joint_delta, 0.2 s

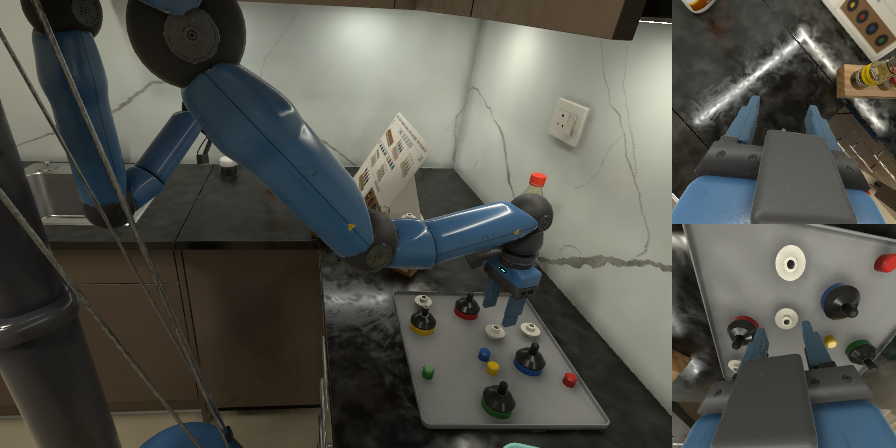R joints 24 32 65 0 -97 0, 577 -437 70, 0 0 -100, -41 -91 0, 50. L joints 20 -6 130 12 -88 -16, 481 308 185, 61 0 -79, 0 -100 0, 66. Torso joints 776. Base. Camera -138 -650 616, 63 61 -48, 71 -70 5

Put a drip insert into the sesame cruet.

R505502482500516495500 B500500500
